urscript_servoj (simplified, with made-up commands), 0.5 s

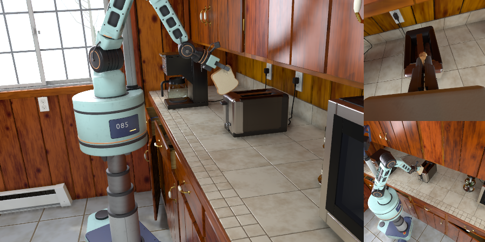R joints -11 28 39 134 -12 -33 -14, 385 449 311, 37 79 -50, 90 -43 0, 3. Torso joints 329. Camera 1485 -565 546, -80 53 -30, 57 82 -5
servoj([-0.1901, 0.4940, 0.6788, 2.3305, -0.2165, -0.5737, -0.2408])
rq_move(247)
set_torso([0.329])

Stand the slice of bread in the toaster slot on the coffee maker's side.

servoj([-0.3642, 0.6715, 0.6478, 2.2366, -0.1424, -0.9116, -0.3491])
rq_move(243)
